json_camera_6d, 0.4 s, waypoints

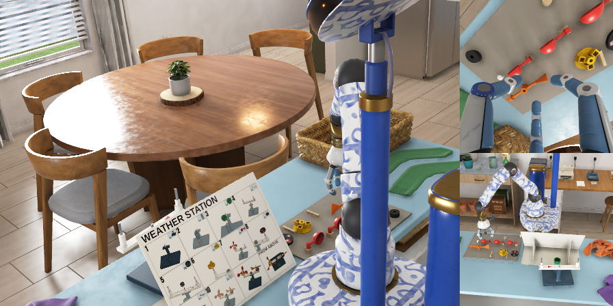R 355 109 1833, 8 91 42, -92 -9 38, 54, tips 0 -35 147, 31 18 146, -30 18 147. Base. Camera 1048, -10 -90 -43
{"arm": {"position": [0.355, 0.109, 1.833], "rotation": [-0.379, 0.413, -0.828, -0.922, -0.092, 0.376], "gripper": 0.054, "thumb": [0.000, -0.035, 0.147], "index": [0.031, 0.018, 0.146], "middle": [-0.030, 0.018, 0.147]}, "base": [0.000, 0.000, 0.000]}

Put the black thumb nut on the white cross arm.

{"arm": {"position": [0.507, 0.147, 1.835], "rotation": [-0.315, 0.434, -0.844, -0.945, -0.057, 0.323], "gripper": 0.054, "thumb": [0.000, -0.035, 0.147], "index": [0.031, 0.018, 0.146], "middle": [-0.030, 0.017, 0.147]}, "base": [0.000, 0.000, 0.000]}
